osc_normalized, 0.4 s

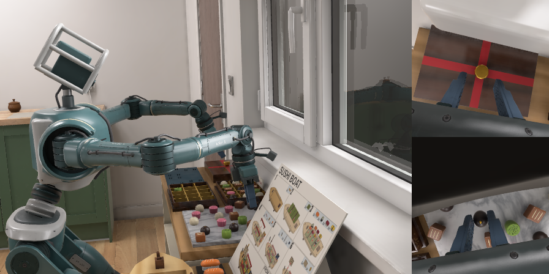R 572 -251 59, 14 0 -99, 1 -100 0, 24. L 576 332 90, 42 1 -91, 1 -100 0, 46. Base. Camera 249 -1777 544, 12 98 -18, 99 -13 -5

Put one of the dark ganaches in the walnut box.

[-0.174, 0.519, 0.127, 0.000, 0.000, 0.000, 0.59, 0.000, 0.000, 0.000, 0.000, 0.000, 0.000, 0.16, 0.000, 0.000, 0.000]
